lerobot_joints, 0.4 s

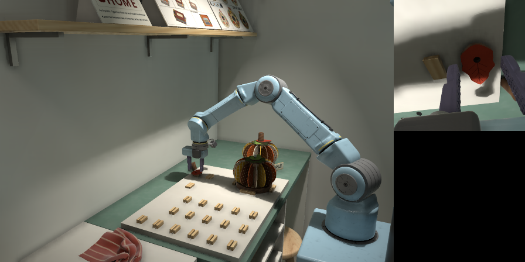R joints 23 49 21 80 -37 65 -105, 653 -114 57, -1 -1 -100, 100 0 -1, 46. Torso joints 454. Base. Camera 47 1084 581, 45 -86 -26, -89 -46 0
{"j1.pos": 22.6, "j2.pos": 48.7, "j3.pos": 20.8, "j4.pos": 79.9, "j5.pos": -37.4, "j6.pos": 64.9, "j7.pos": -104.6, "grip.pos": 64, "t1.pos": 453.5, "forward.pos": 0.0, "left.pos": 0.0, "turn_left.pos": 0.0}

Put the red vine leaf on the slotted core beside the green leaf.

{"j1.pos": 22.2, "j2.pos": 49.7, "j3.pos": 20.5, "j4.pos": 80.6, "j5.pos": -37.2, "j6.pos": 62.9, "j7.pos": -102.8, "grip.pos": 64, "t1.pos": 453.6, "forward.pos": 0.0, "left.pos": 0.1, "turn_left.pos": 0.0}
